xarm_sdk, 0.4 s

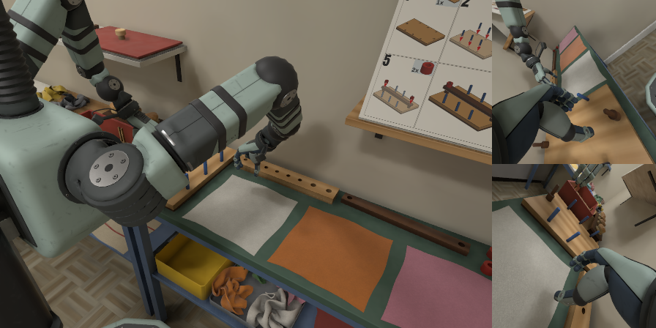R 535 -135 91, 1 0 -100, 9 100 0, 50, tips 12 8 105, 20 71 105, 5 70 105, -8 34 55. L 378 107 154, -1 0 -100, -33 94 0, 50, tips 13 -8 105, 18 -70 105, 3 -71 105, -10 -71 102. Base. Camera -156 -570 694, 69 44 -58, 55 -84 2
right.set_servo_cartesian([535.2, -134.7, 91.1, 179.7, 0.6, 174.9])
right.set_gripper_position(525)
right.move_thumb(12.4, 8.0, 104.6)
right.move_index(19.9, 70.5, 105.2)
right.move_middle(5.2, 70.3, 105.2)
right.move_ring(-8.2, 33.7, 55.4)
left.set_servo_cartesian([377.8, 106.9, 153.6, 179.8, -0.5, -160.5])
left.set_gripper_position(529)
left.move_thumb(12.6, -7.8, 104.7)
left.move_index(17.6, -70.5, 105.3)
left.move_middle(3.5, -70.7, 105.3)
left.move_ring(-10.4, -71.3, 102.1)
base.move(0.0, 0.0, 0.0)

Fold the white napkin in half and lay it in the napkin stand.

right.set_servo_cartesian([561.5, -171.2, 62.2, 179.6, 0.3, 179.1])
right.set_gripper_position(531)
right.move_index(19.9, 70.7, 105.2)
right.move_middle(5.2, 70.4, 105.2)
right.move_ring(-8.2, 34.0, 55.0)
left.set_servo_cartesian([368.1, 32.3, 141.7, 180.2, -0.5, -169.1])
left.move_thumb(12.3, -7.8, 104.6)
left.move_index(17.6, -70.3, 105.3)
left.move_middle(3.5, -70.5, 105.3)
left.move_ring(-10.4, -71.5, 102.1)
